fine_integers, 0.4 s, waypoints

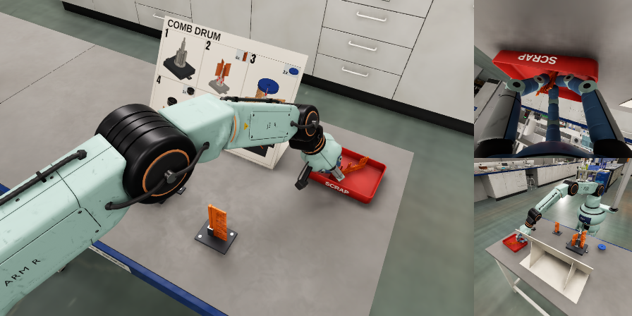R 782 -191 37, 49 -29 -82, 51 86 0, 9, tips 0 -15 147, 9 7 146, -9 7 146. Base. Camera 163 -342 704, 55 41 -73, 60 -80 1
78206,-19104,3700,6723,24547,-2099,925,0,-1493,14731,928,702,14565,-924,653,14608,0,0,0

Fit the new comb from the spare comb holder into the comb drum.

72955,-16676,14045,8020,24746,-1627,1997,0,-1809,14650,1532,938,14663,-1508,900,14620,-4,-2,0
